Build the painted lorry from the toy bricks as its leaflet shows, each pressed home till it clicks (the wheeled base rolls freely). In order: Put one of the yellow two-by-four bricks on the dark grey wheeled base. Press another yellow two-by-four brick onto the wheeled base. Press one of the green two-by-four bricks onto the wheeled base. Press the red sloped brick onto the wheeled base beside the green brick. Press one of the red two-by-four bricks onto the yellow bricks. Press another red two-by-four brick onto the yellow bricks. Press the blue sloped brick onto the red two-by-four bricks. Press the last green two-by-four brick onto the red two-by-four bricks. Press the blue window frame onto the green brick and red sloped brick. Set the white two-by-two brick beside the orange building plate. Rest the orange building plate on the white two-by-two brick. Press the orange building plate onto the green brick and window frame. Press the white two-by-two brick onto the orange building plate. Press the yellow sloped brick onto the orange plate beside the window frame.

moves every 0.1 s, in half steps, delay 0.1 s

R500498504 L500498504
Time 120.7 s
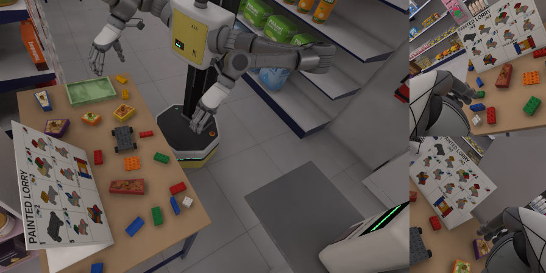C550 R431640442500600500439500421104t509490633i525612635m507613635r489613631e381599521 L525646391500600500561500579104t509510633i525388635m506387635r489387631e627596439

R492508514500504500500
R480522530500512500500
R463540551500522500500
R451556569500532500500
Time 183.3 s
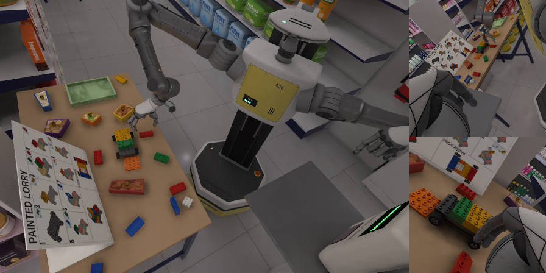C550 R465700418500600500406500466072t511507634i526595635m507595635r489544572e453598488 L658620350501600500600499492055t511498634i516400636m507453580r489456571e739622382

hold
hold
R498516500
R496536502
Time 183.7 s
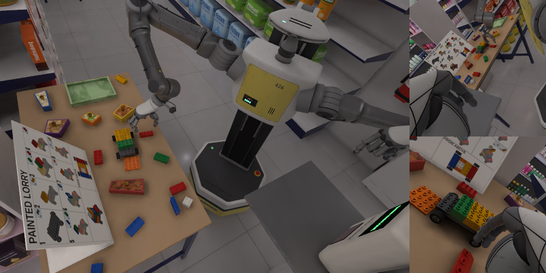C550 R465701419500600500406500466072t511507634i526595635m507595635r489544572e452599487 L658620350501600500600499492055t511498634i516400636m507453580r489456571e739622382

R498542502
R500536502
R500524502
R502520502m500501501
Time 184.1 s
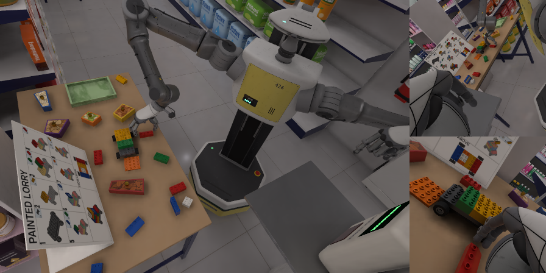C550 R465708419499600500406499466072t511507634i526595635m506595634r489544572e450602482 L658620350500600500600500492055t511498634i516400636m507453580r489456571e739622382

hold
R498516500m501499502
R498516500502498494500m502499502
Rm503500502
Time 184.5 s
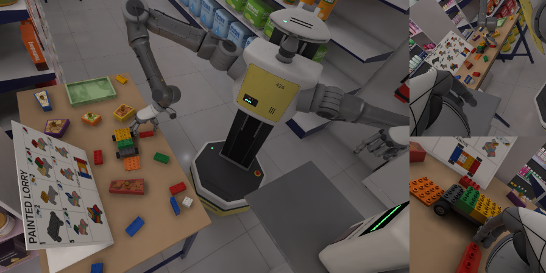C550 R465709419497600499406496467072t511507634i526595635m505595634r489544572e450604480 L658620350500600500600500492055t511498634i516400636m507453580r489456571e739622382

Rm503500502
Rt500502500i500498500m503499501
Rt501505500i500494500m501495500
Rt501506500i500494500
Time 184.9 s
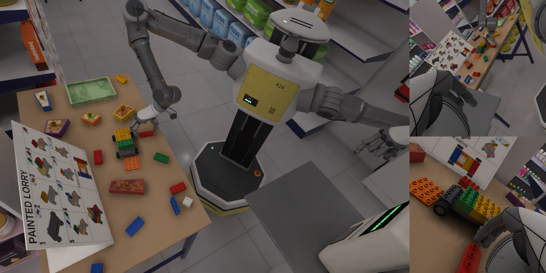C550 R465709419496600499406496467071t512508634i526594635m506595635r489544572e450604479 L658620350500600500600500492055t511498634i516400636m507453580r489456571e739622382

Rt501505500i500494500
Rt501505500i500494500m501496501
Rt500500501i500499500
hold
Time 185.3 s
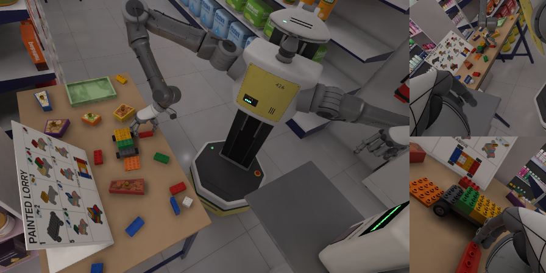C550 R465709419496600499406495467063t512512634i526588635m505594634r489544572e450604479 L658620350500600500600500492055t511498634i516400636m507453580r489456571e739622382

hold
Rt500499500m502496501
Rt500498499
Rt500509499i499494500r500500499
Rt501524497i499488499m501489499r500500497
Rt503536493i498481498m501482498
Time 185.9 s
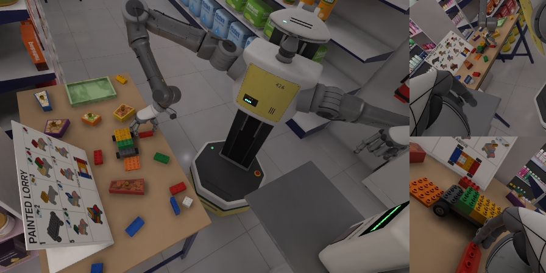C550 R465709419496600499406496467062t512512634i526588635m505594634r489544571e450604479 L658620350500600500600500492055t511498634i516400636m507453580r489456571e739622382

Rt502534493m501482498r500500497
Rt503534492i498476497m501481498r500500497
Rt503533491i498473496m501487498r500500497
Rt503533491i498472496m501493500r500500497
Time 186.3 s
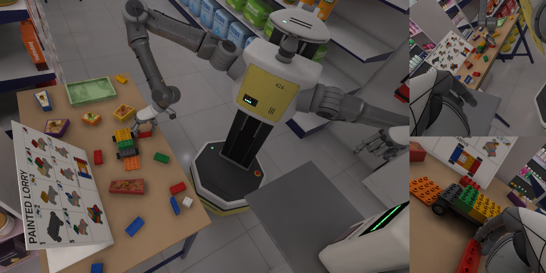C550 R465709419497600499406497466049t513519634i526592636m506577632r489544567e450604480 L658620350500600500600500492055t511498634i516400636m507453580r489456571e739622382

Rt502528493i498477497m500497500
Rt501511499i499489500m500501501r500501500
Rt500499500i500499500m500503500r500500502
Rt500499500i500500501
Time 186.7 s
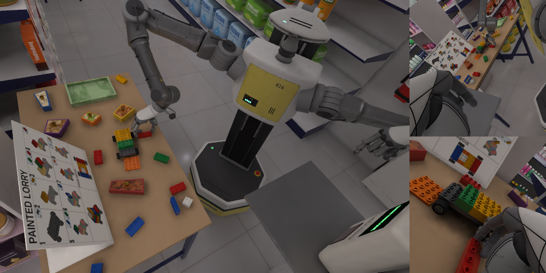C550 R465710419498600499406498466048t513519634i527593635m506573631r489544565e450604480 L658620350500600500600500492055t511498634i516400636m507453580r489456571e739622382

Rt500499500m500504501
Rt500499500i499500500m500505503
Rt500498500i500501500m500506504
Rt499493500i500505500m501514505r500500501
Rt499493500i499506500m501519506r500500503
